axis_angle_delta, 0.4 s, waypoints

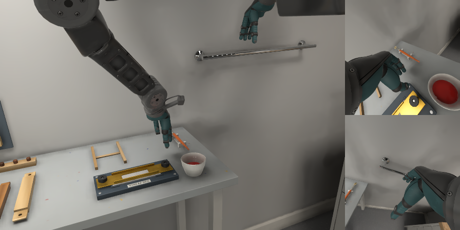R 408 -23 394, 6 12 -99, 97 -24 3, 96, tips 15 -12 123, 21 106 124, 4 106 125, -13 107 122. L 341 323 86, -9 -6 -99, -94 33 7, 32, tips 15 -23 124, 24 -71 126, 7 -70 126, -10 -40 66. Camera -428 551 477, 89 -29 -35, -33 -94 -5

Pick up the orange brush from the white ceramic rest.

right position: 0.0 0.0 0.0
left position: 3.4 -1.7 0.5; rotation: -0.05 0.16 0.99 24.8; gripper: 3.2; thumb: 0.0 0.0 0.0; index: 0.0 0.0 0.0; middle: 0.0 0.0 0.0; ring: 0.0 0.0 0.0
